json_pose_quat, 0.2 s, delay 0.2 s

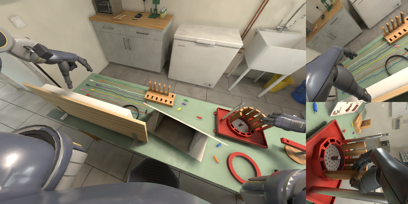R 458 -599 922, 59 1 -81, 15 98 12, 21, tips 15 29 125, 24 65 125, 6 64 125, -10 41 64, -22 40 57. L 402 380 1172, 0 0 -100, -98 18 0, 96, tips 15 12 123, 23 -106 124, 6 -106 125, -10 -40 66, -21 -39 60. Base. Camera 105 11 1470, 58 9 -81, 15 -99 0
{"right": {"position": [0.458, -0.599, 0.922], "rotation": [0.307, 0.090, 0.947, 0.032], "gripper": 0.021, "thumb": [0.015, 0.029, 0.125], "index": [0.024, 0.065, 0.125], "middle": [0.006, 0.064, 0.125], "ring": [-0.010, 0.041, 0.064], "little": [-0.022, 0.040, 0.057]}, "left": {"position": [0.402, 0.380, 1.172], "rotation": [0.001, 0.642, -0.767, -0.001], "gripper": 0.096, "thumb": [0.015, 0.012, 0.123], "index": [0.023, -0.106, 0.124], "middle": [0.006, -0.106, 0.125], "ring": [-0.010, -0.040, 0.066], "little": [-0.021, -0.039, 0.060]}, "base": [0.000, 0.000, 0.000]}

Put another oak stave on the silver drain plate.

{"right": {"position": [0.464, -0.592, 0.963], "rotation": [0.304, 0.090, 0.948, 0.031], "gripper": 0.019, "index": [0.024, 0.064, 0.125], "middle": [0.006, 0.064, 0.126], "ring": [-0.010, 0.040, 0.066], "little": [-0.021, 0.040, 0.059]}}
